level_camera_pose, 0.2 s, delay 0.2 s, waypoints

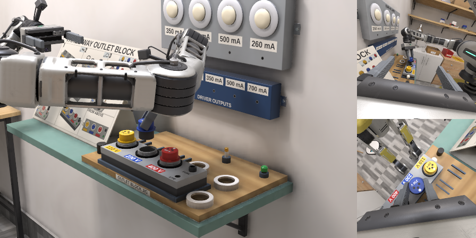R -78 365 1138, -52 86 -2, -4 0 100, 36. L -318 212 1364, 69 7 -72, -73 -1 -69, 110. Camera 506, 0 30 95, 100 0 0
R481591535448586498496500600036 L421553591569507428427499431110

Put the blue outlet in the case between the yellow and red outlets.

R481594532449586489478500598025 L420553591
